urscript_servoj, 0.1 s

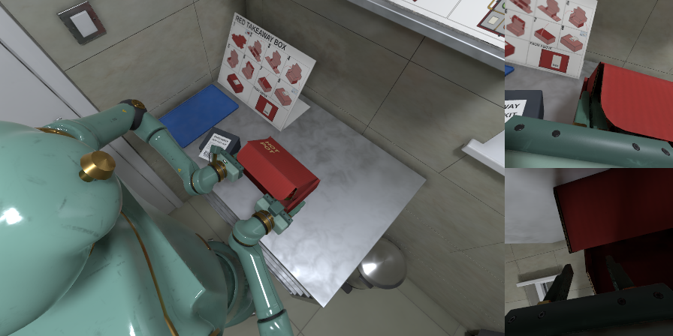R joints 14 21 -63 112 -28 -85 103, 435 -77 957, 96 -5 -27, 6 100 2, 57. L joints 52 40 -104 118 -3 -102 139, 448 145 961, 96 -2 -27, -1 -100 3, 2. Torso joints 419. Base. Camera 181 -191 1670, 29 35 -89, 72 -70 -4
servoj([0.2400, 0.3587, -1.1002, 1.9486, -0.4813, -1.4879, 1.7902]) # right
rq_move(124) # right
servoj([0.9064, 0.6919, -1.8198, 2.0578, -0.0541, -1.7858, 2.4311]) # left
rq_move(250) # left
set_torso([0.419])
set_base([0.000, 0.000, 0.0000])

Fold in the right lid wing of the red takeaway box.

servoj([0.2414, 0.3576, -1.1006, 1.9455, -0.4821, -1.4878, 1.7887]) # right
rq_move(98) # right
servoj([0.9032, 0.6895, -1.8148, 2.0569, -0.0449, -1.7919, 2.4299]) # left
rq_move(254) # left
set_base([0.000, 0.000, 0.0002])
